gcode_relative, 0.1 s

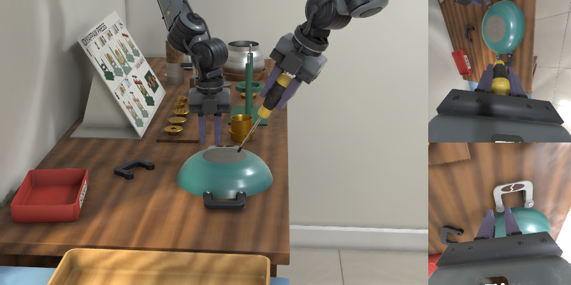R 116 -92 52, 0 0 -100, -86 51 0, 24. L 124 188 232, 28 -41 -86, -50 70 -50, 30. Base. Camera 904 1323 643, -46 -82 -35, -87 49 -1

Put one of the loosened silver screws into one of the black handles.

T1 G91 G1 X0.0 Y0.1 Z-5.4
T2 G91 G1 X0.0 Y0.0 Z0.0 A0.0 B0.0 C0.0 S0.2
